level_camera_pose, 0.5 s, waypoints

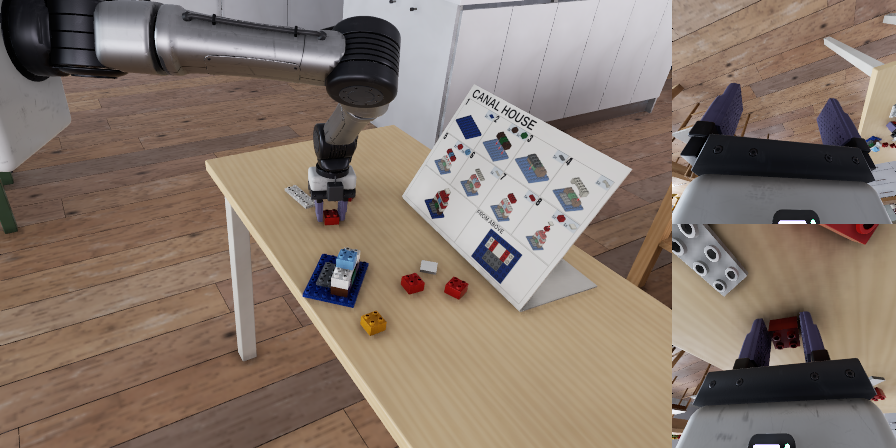R 16 621 963, 0 100 0, 98 0 18, 38. L -707 340 1242, 7 100 7, 100 -7 0, 94. Base. Camera 640, 3 56 83, 100 -5 0
R504655491500600500598500518038 L323585561507600507600493500094 B500500500

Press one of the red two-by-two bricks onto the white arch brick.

R504653490500600500599500517000
